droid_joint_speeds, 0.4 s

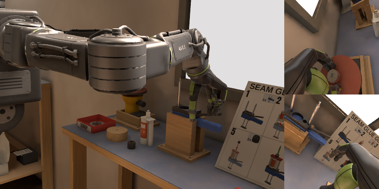R joints 84 86 -81 114 75 -58 25, 458 -388 205, 1 0 -100, 99 12 1, 70, tips 15 4 125, 24 89 125, 6 90 126, -10 40 66, -22 39 60. L joints 80 39 -79 77 92 -57 -19, 598 153 164, 1 1 -100, -61 79 0, 39, tips 16 -20 125, 24 -74 126, 7 -74 125, -10 -40 61, -22 -40 56. Torso joints 431. Base. Camera -193 -981 465, 58 78 -24, 81 -59 4

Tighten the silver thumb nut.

[0.00, 0.00, 0.00, 0.00, 0.00, 0.00, 0.00, 0.26, 0.000, 0.000, 0.000, 0.000, 0.000, 0.000, 0.000, 0.000, 0.000, 0.000, 0.000, 0.000, 0.000, 0.000, 0.000, 0.11, 0.01, -0.23, 0.54, -1.29, -0.20, 2.43, 0.58, 0.000, 0.000, 0.000, 0.000, 0.000, 0.000, 0.000, 0.000, 0.000, 0.000, 0.000, 0.010, -0.001, 0.000, 0.002, 0.000, 0.000, 0.000, 0.000]
